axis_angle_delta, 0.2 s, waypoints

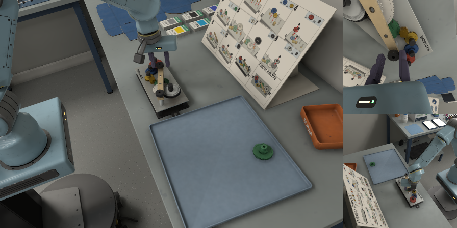R 543 14 88, 1 0 -100, -90 43 -1, 34. Base. Camera 396 -674 589, 16 67 -73, 92 -36 -12

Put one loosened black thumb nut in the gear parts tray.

position: 0.4 0.5 0.0; rotation: 0.01 0.00 -1.00 27.4
base: 0.0 0.0 0.0
